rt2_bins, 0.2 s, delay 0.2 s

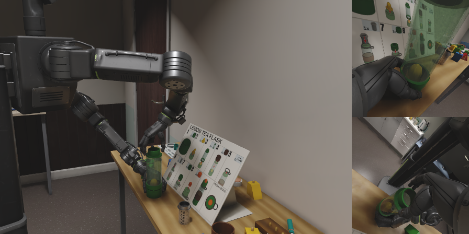R 386 -202 191, 1 1 -100, -95 32 -1, 61, tips 12 2 104, 20 77 105, 5 76 105, -9 34 55, -18 33 50. L 388 -201 23, -45 -68 -58, -84 55 0, 56, tips 12 -5 105, 19 -73 105, 5 -74 105, -8 -36 47, -19 -36 43. Base. Camera -244 -1038 586, 64 73 -24, 75 -66 2

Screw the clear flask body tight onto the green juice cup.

0 129 129 128 128 128 128 95 128 130 128 128 126 128 128 126 128 128 128 128 128 128 128 128 128 128 128 128 128 126 128 128 128 128 128 128 128 128 128 128 128 128 128 128 128 128 128 128
